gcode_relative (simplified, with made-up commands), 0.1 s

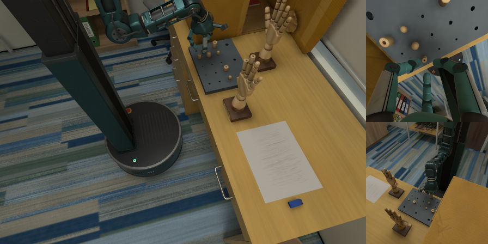R 397 35 850, 0 -1 -100, -87 -50 1, 31, tips 0 -24 153, 21 12 153, -21 12 152. Base. Camera 163 -687 1512, 8 48 -87, 97 -23 -3

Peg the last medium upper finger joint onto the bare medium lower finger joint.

G91 G1 X-0.7 Y2.0 Z-8.6 A0.0 B0.0 C0.0 S30.8
